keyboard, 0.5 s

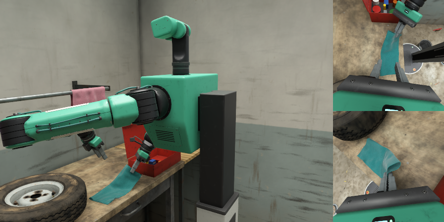R -196 566 1348, -53 81 -24, -24 13 96, 3. L -331 441 1240, 34 87 37, 74 0 -67, 38. Base. Camera 656, 0 17 98, 100 2 0

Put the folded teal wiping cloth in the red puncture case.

R> a11 r41 s4 i5 e1 l9 x3 L> a30 r34 s35 k3 q5 j3
